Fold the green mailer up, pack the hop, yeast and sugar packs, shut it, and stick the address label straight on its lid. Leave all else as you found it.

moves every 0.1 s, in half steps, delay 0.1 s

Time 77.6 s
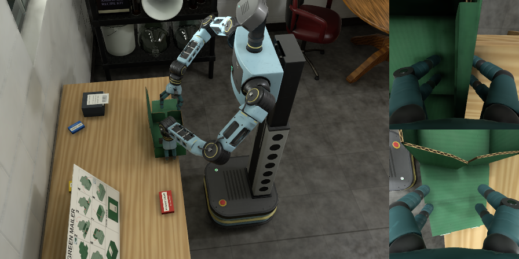C551 R471896618473592471405469491075t518454631i519545631m481546631r481454632e527819694 L471903542500600502514502401042t519529631i519471631m481469631r481530631e524829489

R611536572545514549500t500501500 Lm500492501
R607534570545514549500
R591534560539512545500t500503500i500497500m500497500r500503500 Li500487501m500493501
R571536547529510537500t500501500i500499500m500499500r500501500
R547548531515506532500e532532485 Lm500494501
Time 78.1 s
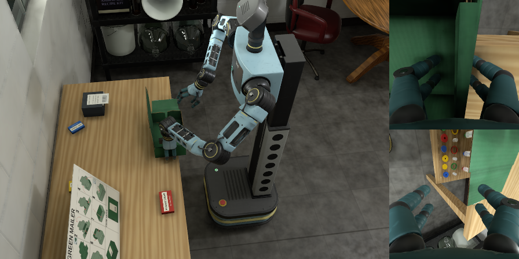C551 R492903632444583501418444485072t518456631i519545631m481545631r481455632e541822696 L471903542500600502514502401042t519529631i519471631m481468631r481530631e524829489

R522568518502502526500t500499500i500501500
R504584508492496524500
R494590502488494520500 Lm500495501
R482580500486492516500
R466560497484494512500 Lm500496501
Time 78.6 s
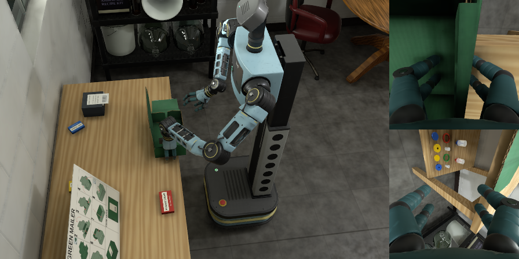C551 R495917635429571501430430486073t518455631i519545631m481545631r481455632e544830691 L471903542499600502514502401043t519529631i519470631m481468631r481530631e524829489

R444538493484494510500
R426522489482492506500
R430512489486494504500 Li500487501m500497501
R450504493490494502500
Li500487502
